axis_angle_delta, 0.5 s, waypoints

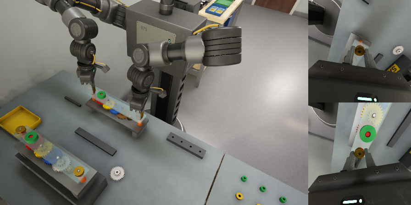R 448 -138 134, 0 0 -100, 82 57 0, 29. L 442 133 134, 0 0 -100, 96 27 0, 29. Base. Camera 880 427 774, -60 -32 -73, -53 84 7

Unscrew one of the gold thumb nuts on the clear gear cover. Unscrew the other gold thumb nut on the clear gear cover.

right position: -0.1 0.0 0.0; rotation: 0.00 0.00 1.00 68.1; gripper: 0.0
left position: 0.0 0.0 0.0; rotation: 0.01 0.00 1.00 67.7; gripper: 0.0
base: 0.0 0.0 -0.1
